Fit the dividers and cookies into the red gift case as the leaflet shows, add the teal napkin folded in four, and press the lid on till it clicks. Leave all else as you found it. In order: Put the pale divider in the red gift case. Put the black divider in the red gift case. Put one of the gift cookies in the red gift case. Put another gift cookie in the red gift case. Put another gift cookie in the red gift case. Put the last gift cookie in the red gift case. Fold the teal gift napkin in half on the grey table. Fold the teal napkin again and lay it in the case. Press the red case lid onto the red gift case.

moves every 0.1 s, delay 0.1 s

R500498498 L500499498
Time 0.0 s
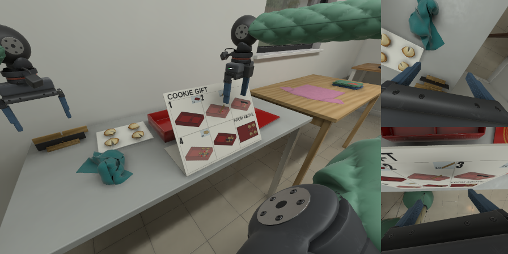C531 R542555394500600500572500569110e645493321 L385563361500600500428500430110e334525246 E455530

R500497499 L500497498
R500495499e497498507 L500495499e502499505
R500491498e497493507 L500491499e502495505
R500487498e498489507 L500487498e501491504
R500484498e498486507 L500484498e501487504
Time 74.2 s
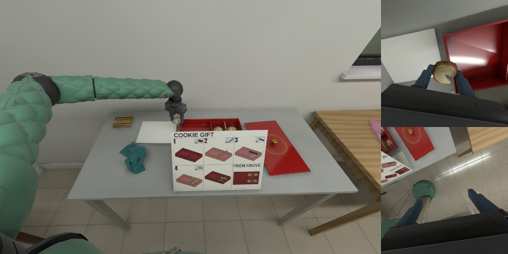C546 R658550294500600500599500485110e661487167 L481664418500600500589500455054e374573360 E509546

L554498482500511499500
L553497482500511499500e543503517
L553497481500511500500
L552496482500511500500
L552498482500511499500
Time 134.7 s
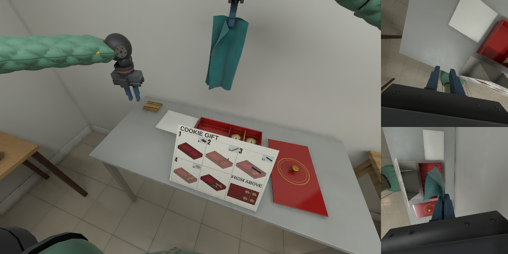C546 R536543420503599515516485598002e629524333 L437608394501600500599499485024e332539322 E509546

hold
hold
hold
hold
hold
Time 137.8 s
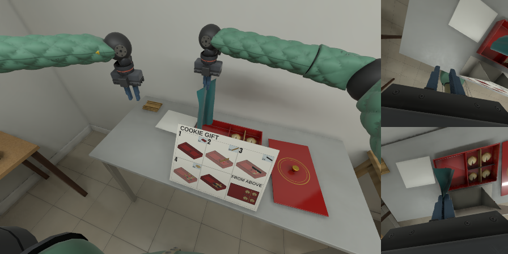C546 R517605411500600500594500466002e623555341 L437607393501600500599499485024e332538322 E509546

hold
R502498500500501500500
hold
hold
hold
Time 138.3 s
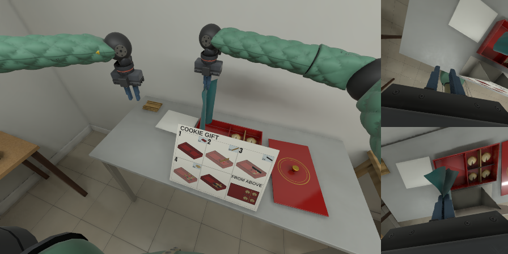C546 R518605411500600500594500465002e623555340 L437607394501600500599499485024e332538322 E509546

hold
hold
hold
hold
hold
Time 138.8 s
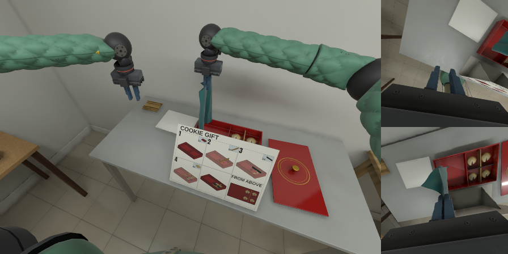C546 R518605411500600500594500465002e623555341 L437607394501600500599499485024e333538322 E509546

hold
hold
hold
hold
hold
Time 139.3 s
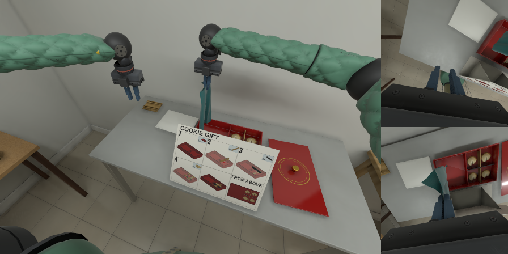C546 R518605411500600500594500465002e623555340 L437607394501600500599499485024e332538322 E509546

hold
hold
hold
hold
hold
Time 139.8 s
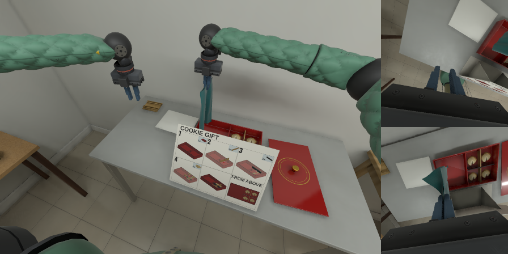C546 R518605411500600500594500465002e623555340 L437607394501600500599499485024e332538322 E509546

hold
hold
R497511500
R493524502499500501500e487515506
R491531503e483518508
R492531504499501501500e484518507
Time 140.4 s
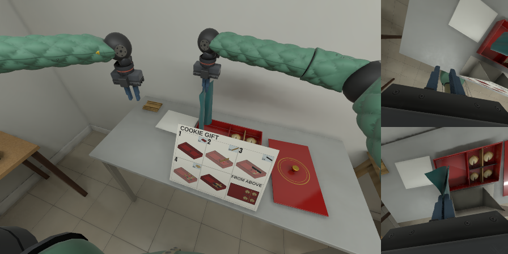C546 R516611412500600499594500465002e622558341 L437607394501600500599499485024e332539323 E509546

R496529502
R501523499501500502500
R509519495502500505500
R517514492503500507500
R523512490503500508500
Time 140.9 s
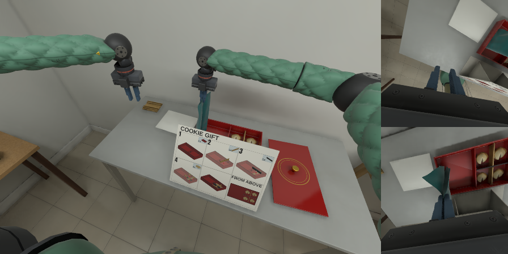C546 R515626413496600499594503465002e622567340 L437608393501600500599499485024e333538322 E509546

R526512490503500509500
R527513490503500509500 L500499499
R527514489503500508500e527517478
R528516488503500508500e527515477
R529516488503500508500
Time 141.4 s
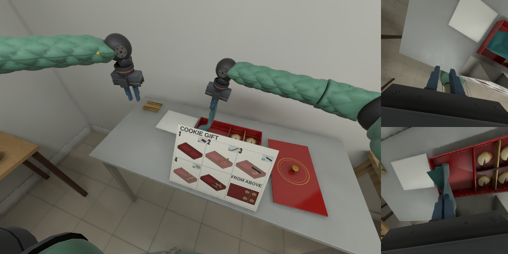C546 R528634408481598505592519466002e639575328 L437608394501600500599499485024e332539322 E509546

R529518488503500508500
R529520489503500508500
R529523489503500508500
R527523489503500509500
R526526489503500508500
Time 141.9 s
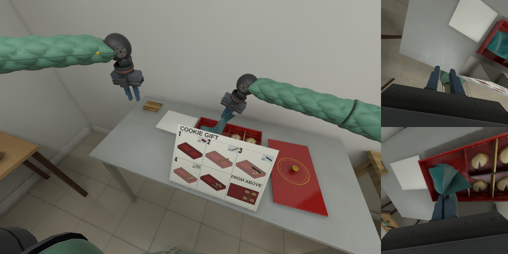C546 R543644403468594511588534467002e655584312 L437607394501600500599499485024e332539323 E509546

R524526490502500507500e514515477
R524528491502500507500
R523527492503500506500
R519525492
R514520493
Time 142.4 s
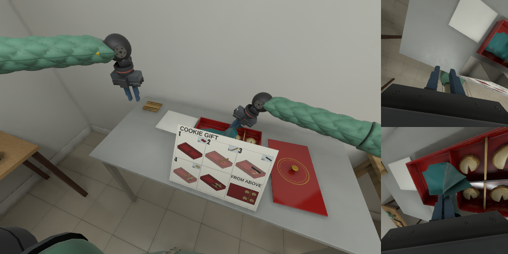C546 R556660398455588515583547469002e664592297 L436608394501600500599499485024e332539323 E509546

R508511496
hold
R500498499
hold
hold
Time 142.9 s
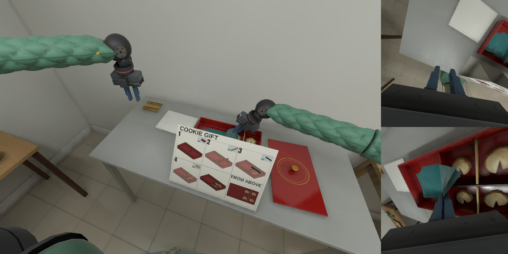C546 R559665397455588515583547470002e666594294 L436608394501600500599499485024e332539323 E509546

R501499499500500501500
R501497499500500500500
R500485499499500497500
R499471499497500493500e493484518
R498462499496500490500e491477523
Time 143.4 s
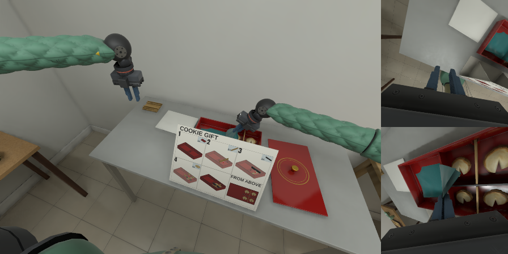C546 R559663397456589515583546469002e666593294 L436608394501600500599499485024e331539323 E509546

R496459500496500489500e489476525
R494459501496500489500e486478527
R491460502496500489500e483478529
R489463503496500489500
R488465504496500489500
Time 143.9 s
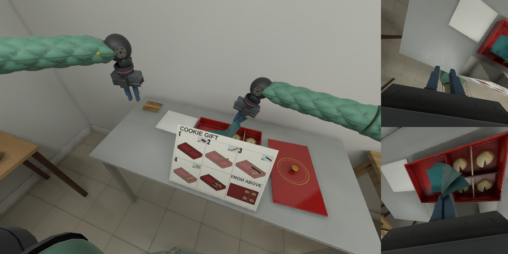C546 R556641398476597507591525466002e660577308 L436608394501600500599499485024e332539323 E509546

R487469504495500489500
R486471504496500489500
R487474503497500490500
R489476503497500493500e477483524
R491478502498500495500
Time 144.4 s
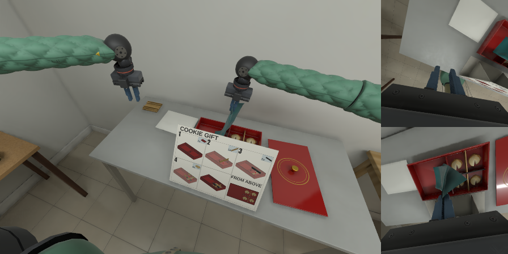C546 R549626400495600500594505465002e650567321 L436608394501600500599499485024e332539322 E509546

R492479502499500496500
R496487501
R499494499
R501499498
hold
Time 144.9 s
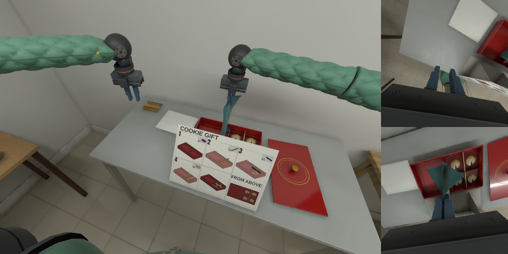C546 R546619401499600499594500465002e647563324 L437608394501600500599499485024e332539322 E509546

hold
hold
hold
hold
hold
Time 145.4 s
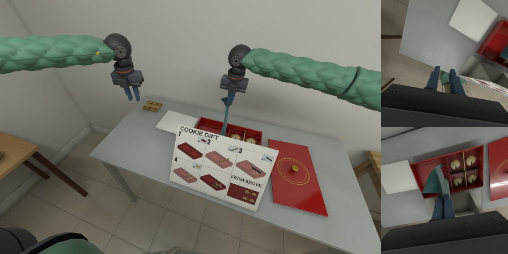C546 R545619401499600499594500465002e646563324 L437608394501600500599499485024e332539322 E509546

hold
hold
hold
hold
hold
